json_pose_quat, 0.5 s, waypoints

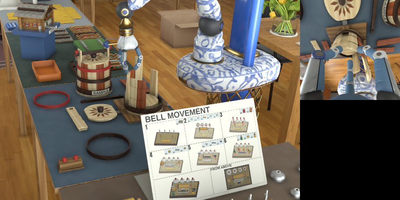R 471 -36 202, -7 5 -100, -75 -66 2, 42, tips 0 -29 147, 25 14 147, -25 14 147. Base. Camera 1337 1449 899, -50 -75 -44, -84 53 4
{"arm": {"position": [0.471, -0.036, 0.202], "rotation": [0.010, -0.911, 0.410, 0.041], "gripper": 0.042, "thumb": [0.000, -0.029, 0.147], "index": [0.025, 0.014, 0.147], "middle": [-0.025, 0.014, 0.147]}, "base": [0.000, 0.000, 0.000]}

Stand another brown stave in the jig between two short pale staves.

{"arm": {"position": [0.460, 0.040, 0.212], "rotation": [0.023, -0.995, -0.092, 0.027], "gripper": 0.068, "thumb": [0.000, -0.042, 0.147], "index": [0.036, 0.021, 0.147], "middle": [-0.036, 0.021, 0.147]}, "base": [0.001, 0.000, -0.001]}
